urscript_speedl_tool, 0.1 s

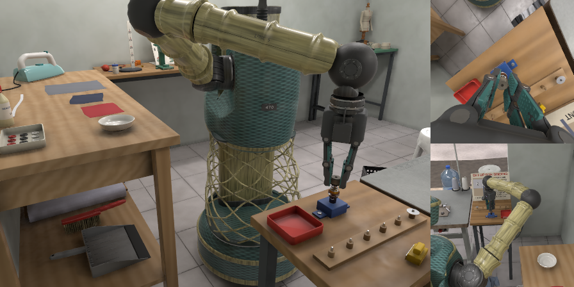R 258 328 619, 0 100 -1, 91 0 -41, 18. Base. Camera 420, 0 38 93, 100 1 0

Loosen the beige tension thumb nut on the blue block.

speedl(in_tool([0.000, 0.000, 0.000, 0.04, 0.00, -1.96]), a=5)
rq_move(232)
set_base([0.000, 0.000, 0.00])
